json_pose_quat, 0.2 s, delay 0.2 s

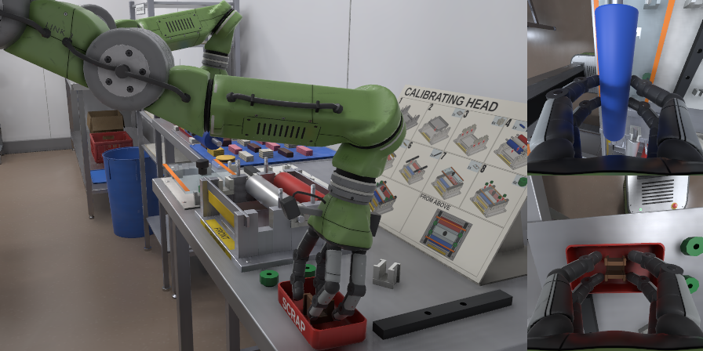R 416 -342 18, -26 1 -96, 7 100 0, 36, tips 18 -26 147, 18 26 146, -18 25 147, -18 -26 146. L 438 284 142, -21 1 -98, 98 0 -21, 36, tips 19 26 146, 18 -27 146, -18 -26 146, -18 26 146. Base. Camera 98 -925 381, 36 89 -27, 93 -38 0
{"right": {"position": [0.416, -0.342, 0.018], "rotation": [0.134, -0.033, -0.990, -0.002], "gripper": 0.036, "thumb": [0.018, -0.026, 0.147], "index": [0.018, 0.026, 0.146], "middle": [-0.018, 0.025, 0.147], "ring": [-0.018, -0.026, 0.146]}, "left": {"position": [0.438, 0.284, 0.142], "rotation": [0.076, -0.705, -0.701, 0.073], "gripper": 0.036, "thumb": [0.019, 0.026, 0.146], "index": [0.018, -0.027, 0.146], "middle": [-0.018, -0.026, 0.146], "ring": [-0.018, 0.026, 0.146]}, "base": [0.000, 0.000, 0.000]}

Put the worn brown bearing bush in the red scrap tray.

{"right": {"position": [0.416, -0.342, 0.020], "gripper": 0.042, "thumb": [0.018, -0.029, 0.147], "index": [0.018, 0.029, 0.146], "middle": [-0.018, 0.028, 0.147], "ring": [-0.018, -0.028, 0.146]}, "left": {"position": [0.438, 0.284, 0.143], "gripper": 0.021, "thumb": [0.019, -0.010, 0.128], "index": [0.017, 0.023, 0.116], "middle": [-0.019, 0.022, 0.115], "ring": [-0.019, -0.021, 0.117]}}
